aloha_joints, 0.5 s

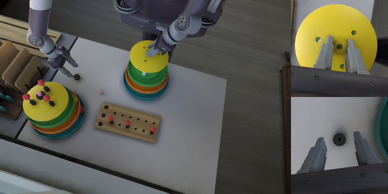R joints 45 42 30 78 24 48 31, 373 -407 83, 3 40 -92, 100 -9 -1, 52. L joints -23 7 19 124 58 37 56, 307 -38 253, -7 -51 -85, -99 13 1, 25. Torso joints 710. Base. Camera 837 -24 887, -44 0 -90, -16 98 8
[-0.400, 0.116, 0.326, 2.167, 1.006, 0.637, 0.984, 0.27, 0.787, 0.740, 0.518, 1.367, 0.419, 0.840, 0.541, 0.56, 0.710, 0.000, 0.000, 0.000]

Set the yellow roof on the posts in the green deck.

[-0.394, 0.166, 0.454, 2.125, 1.184, 0.574, 0.759, 0.00, 0.787, 0.740, 0.518, 1.368, 0.419, 0.839, 0.540, 0.56, 0.710, 0.000, 0.000, 0.000]
